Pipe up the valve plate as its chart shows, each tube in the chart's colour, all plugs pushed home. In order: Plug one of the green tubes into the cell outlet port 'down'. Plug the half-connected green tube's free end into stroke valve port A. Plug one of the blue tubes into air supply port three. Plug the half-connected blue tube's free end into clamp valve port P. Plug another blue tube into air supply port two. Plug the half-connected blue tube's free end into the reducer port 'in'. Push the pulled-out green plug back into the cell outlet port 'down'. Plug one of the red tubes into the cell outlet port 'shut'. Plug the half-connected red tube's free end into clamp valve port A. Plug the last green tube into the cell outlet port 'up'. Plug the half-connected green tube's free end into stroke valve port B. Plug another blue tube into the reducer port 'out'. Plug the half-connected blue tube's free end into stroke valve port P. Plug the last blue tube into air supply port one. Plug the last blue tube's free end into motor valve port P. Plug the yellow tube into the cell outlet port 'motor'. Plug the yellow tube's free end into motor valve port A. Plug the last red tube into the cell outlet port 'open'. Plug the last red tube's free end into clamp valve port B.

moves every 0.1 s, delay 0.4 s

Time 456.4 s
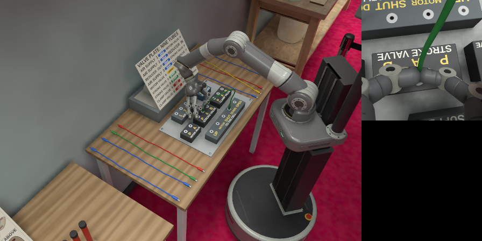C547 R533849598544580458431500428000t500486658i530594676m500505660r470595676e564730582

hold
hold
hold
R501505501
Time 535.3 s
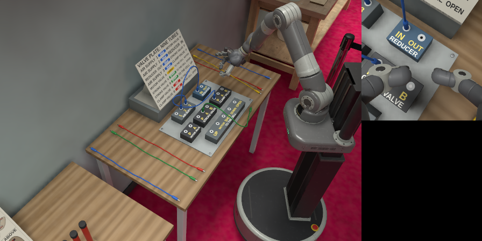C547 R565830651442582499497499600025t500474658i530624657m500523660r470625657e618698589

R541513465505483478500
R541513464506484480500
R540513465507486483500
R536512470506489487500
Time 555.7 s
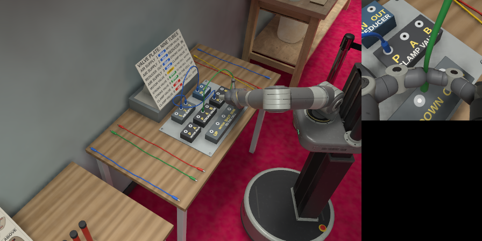C547 R572842614492566575599500511000t500494656i530595676m500513660r470595676e593728492

Ri500502499
R500500500i500503499r500502499
R499505497
R497511494
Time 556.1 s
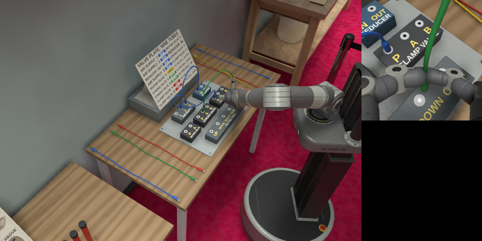C547 R572842613492566575599500511000t500494657i530591677m500514660r470592677e593728492

R496514492
R497514494
R499513496
R500510498
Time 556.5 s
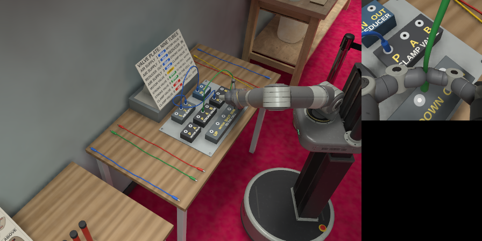C547 R571844612492566575599500511000t500494657i530594676m500514660r470594676e592730491

R501507497m500486492
R502506494t500509495m500483490r500501500
R502506492t500510494m500480488
R501506492t500512493m500478486
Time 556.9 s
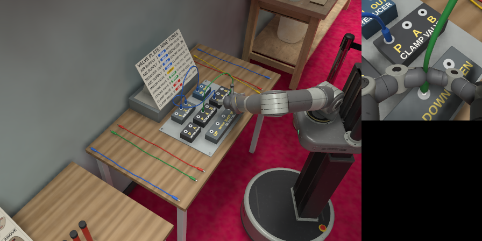C547 R570849611492565575599500511000t500494657i530595676m500514660r470594676e591734490

R501507492t500514491m500475483
R502508494t500515490m500473481
R502507496
R501508496
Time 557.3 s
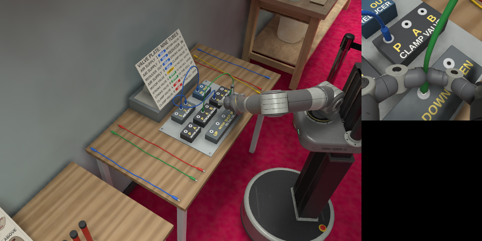C547 R571849609491565575599500511000t500494656i530595676m500514660r470595676e592734489

R501509496
hold
hold
hold
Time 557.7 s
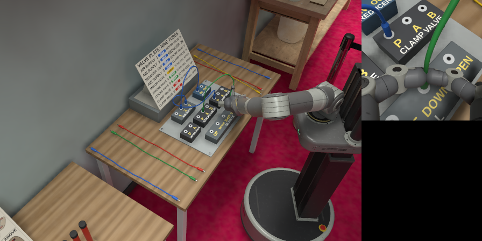C547 R571849608491565575599501511000t500494656i530595676m500513659r470595676e592736487

Rm500473482
hold
R501503499
R501497499
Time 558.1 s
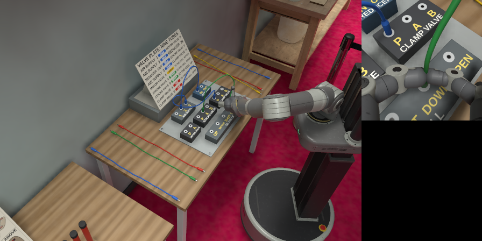C547 R571850607491565575599500511000t500494656i530595676m500513659r470595676e592736486

R500488501
R500480504
R501482508
R502490513t500513491i500499501m500475484r500499501
R501495514t500510494i500496502m500480488r500495502
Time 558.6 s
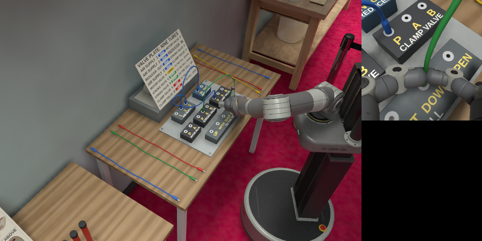C547 R571848607492566575599500511000t500494657i530595676m500513660r470595676e594735485

R500497510t500507496i500494502m500485492
R500499505i500497501m500486492r500497501
Rt500507496i500501499r500501499
R500500501i500504499r500502499
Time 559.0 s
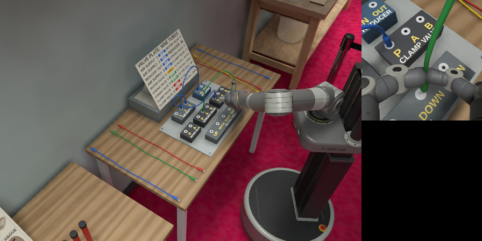C547 R572842612492566575599500511000t500494657i530594677m500513660r470594677e594729490

Rr500503499
Ri500502499
hold
hold
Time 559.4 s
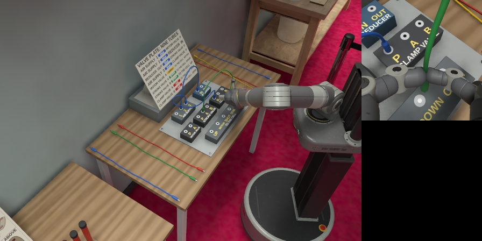C547 R571842613492566575599500511000t500494657i530592677m500514661r470592677e593727493

R499505497i500501500
R497510493
R496513492
R497513494
R499511496
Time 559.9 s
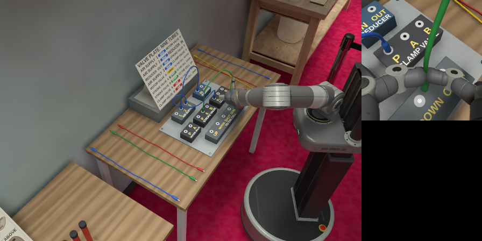C547 R571843613492566575599500511000t500494657i530594676m500514661r470594677e593728492

R501508498
R501505499
R500505498m500485491
R500504495t500509494m500482489
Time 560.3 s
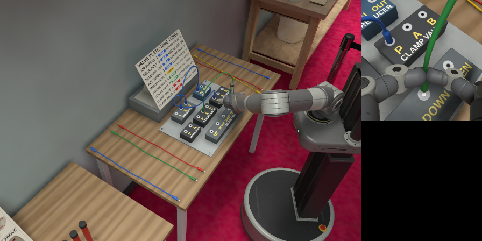C547 R570848610492566575599500511000t500494657i530594677m500514661r470594677e591734489

R501503492t500511493m500479487
R502503490t500513492m500477485
R502503492t500514491m500475483
R502504493t500516489m500472480
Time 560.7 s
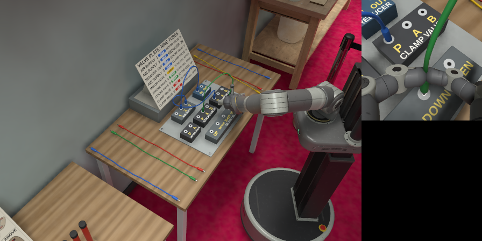C547 R570849610491565575599500511000t500494657i530594677m500514661r470594677e591734489

R501504494
R501503495
R501504495
R501504496
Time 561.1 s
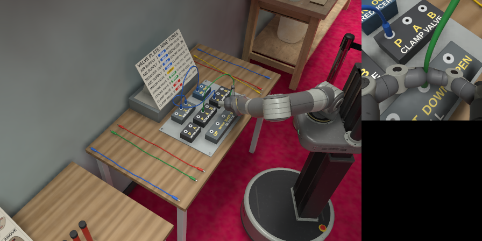C547 R571849607491566575599500511000t500494657i530594677m500513660r470594677e593736485

hold
hold
hold
hold
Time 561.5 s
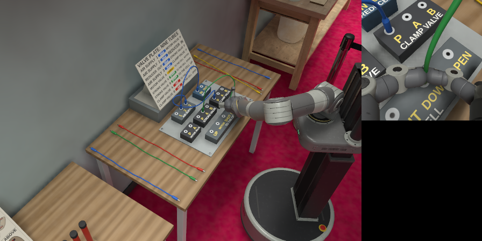C547 R571849605491565575599500511000t500494657i530594677m500513660r470594677e594738482

hold
R499504499
R499506499
R499508499
R499509499
R500509499
R500508499m500472481
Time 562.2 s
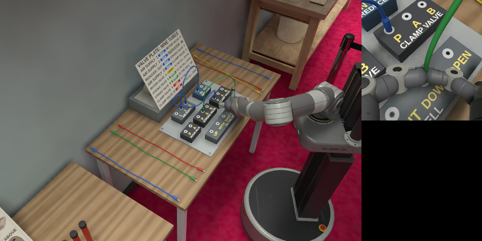C547 R571850605491565575599500511000t500494657i530594677m500513660r470594677e594738482

hold
R500508498
hold
hold
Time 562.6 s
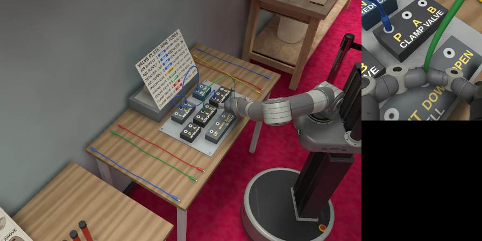C547 R571851606491565575599500511000t500494656i530594677m500513660r470594677e593738484

R500503498
R500498498t500515490m500473482r500501499
Rt500508493i500508496m500480487r500508496
R500498499t500495498i500517491m500494495r500519490
Rt500486501i500527482m500504499r500521488
Rt500485501i500522485m500506499r500516490
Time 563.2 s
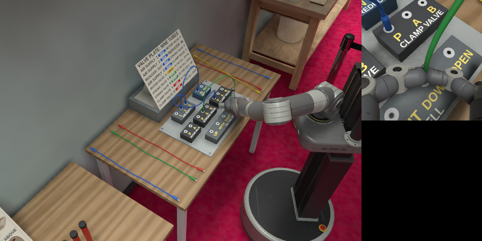C547 R571851605492566575599500511000t500494657i530594677m500513660r470594677e594738483

Rt500486501i500514489m500506499r500512490
Rt500494501i500507494m500504500r500510491
Rm500501500r500508493
Rt500501500r500505496
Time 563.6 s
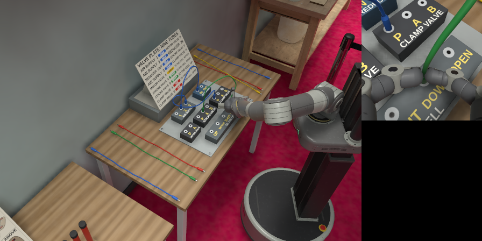C547 R571850605492566575599500511009t500484657i530618663m500516660r470614666e594738483

hold
Rt500501500
hold
hold
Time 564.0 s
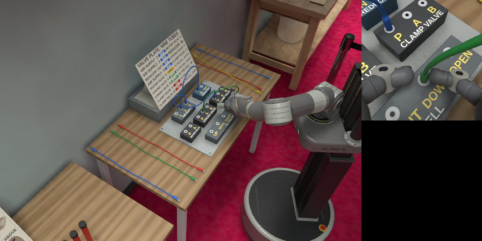C547 R571850605492566575599500511018t500478658i530624657m500519660r470625657e594738482

hold
hold
hold
hold
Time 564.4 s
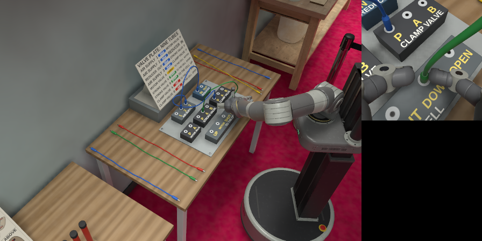C547 R571850605492566575599500511017t500479658i530625657m500519660r470625657e594738482

hold
hold
R501489491
R502476480
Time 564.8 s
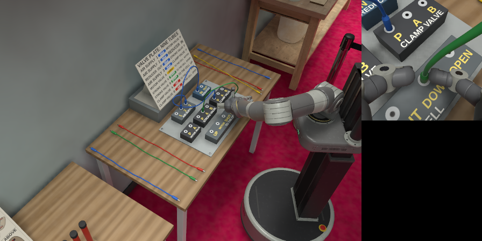C547 R571850605492566575599500511017t500479658i530625657m500519660r470625657e594738483

R498470466497499500500
R491471458492497499500
R484479458485494497500e528470490
R478487458479490495500e513453513
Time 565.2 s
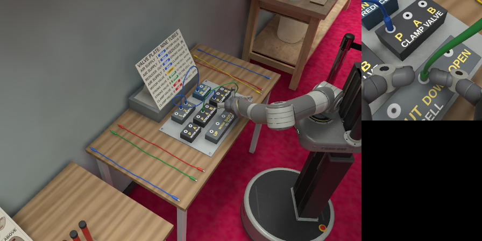C547 R571845601491566575599500511017t500479658i530625657m500519660r470625657e601743472

R474491457476487493500e504444529
R473493457475486493500e499445539
R471494457476485492500e495454542
R469494456477484491500
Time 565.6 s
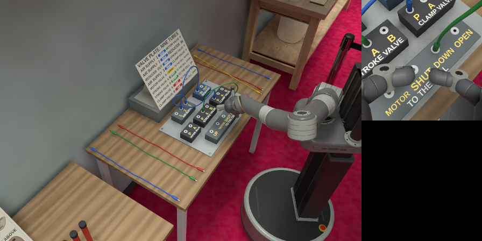C547 R565836581488580558598500521017t500479658i530625657m500519660r470625657e614732465

R468494454479483490500
R467494451481482489500
R467495450483482490500
R466495449486482491500
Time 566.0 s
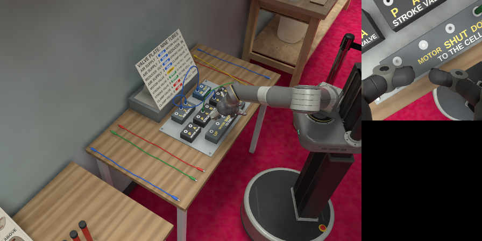C547 R552833561489596524590499543017t500479658i530625657m500519660r470625657e613713481

R466495449490481492500
R467497449492482493500
R467503448494483495500
R469509451496485497500
